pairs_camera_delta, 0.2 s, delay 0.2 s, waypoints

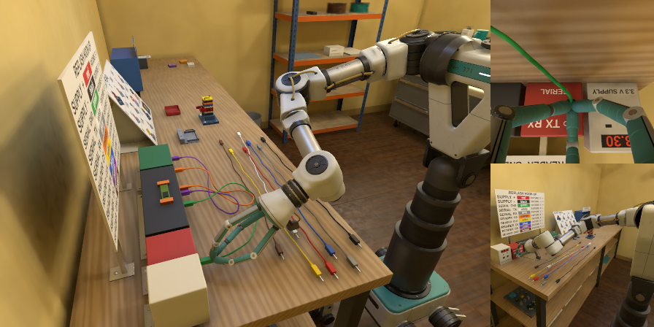R -64 201 648, -78 62 6, 3 12 -99, 0, tips 0 -8 200, 6 2 200, -3 2 200. Base. Camera 567, 0 -85 -53

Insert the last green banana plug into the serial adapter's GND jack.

position x=-11 y=-2 z=-5 rotation rx=-0.2 ry=+0.2 rz=-0.1 grip=+1 thumb thumb_x=+0 thumb_y=+6 thumb_z=-2 index index_x=-7 index_y=-3 index_z=-3 middle middle_x=+6 middle_y=-4 middle_z=-3 | base forward=+0 left=+1 turn_left=+0.0
